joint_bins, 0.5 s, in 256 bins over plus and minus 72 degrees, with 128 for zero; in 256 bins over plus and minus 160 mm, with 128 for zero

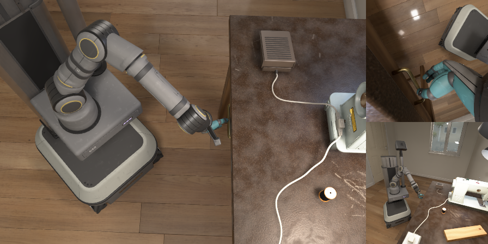R joints -73 30 -56 100 59 65 111, 440 309 48, 26 85 -45, -36 -35 -87, 26, tips 12 20 104, 18 58 105, 3 59 105. Torso joints 228. Camera 669 -76 1087, -28 26 -92, 68 73 0

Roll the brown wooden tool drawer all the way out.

131 135 133 121 132 127 130 83 128 128 128 128 128 128 128 128 128 128
